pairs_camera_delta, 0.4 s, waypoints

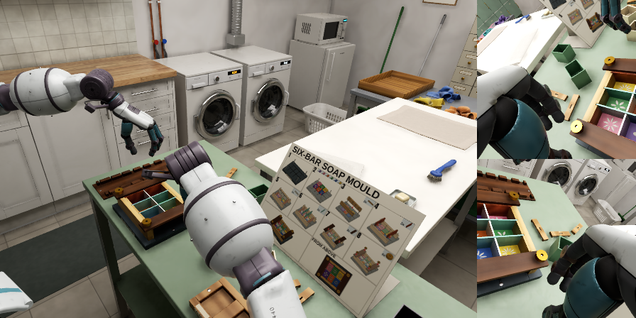R -125 142 904, -4 86 51, 11 -51 85, 30, tips 21 32 154, 34 83 155, 9 83 154. L -329 -32 1091, -3 85 52, -100 1 -7, 40, tips 22 -28 153, 34 -89 155, 9 -88 154. Base. Camera 728, 4 -86 -52

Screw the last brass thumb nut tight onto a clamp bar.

R: position x=+0 y=+0 z=+0 grip=-1 thumb thumb_x=+0 thumb_y=+0 thumb_z=+0 index index_x=+0 index_y=+0 index_z=-1 middle middle_x=+0 middle_y=+0 middle_z=+0 | L: position x=-25 y=-38 z=-16 rotation rx=-0.1 ry=-0.3 rz=+0.4 grip=+15 thumb thumb_x=+0 thumb_y=+7 thumb_z=+0 index index_x=+0 index_y=-7 index_z=+0 middle middle_x=+0 middle_y=-8 middle_z=+0 | base forward=+0 left=+0 turn_left=+0.0
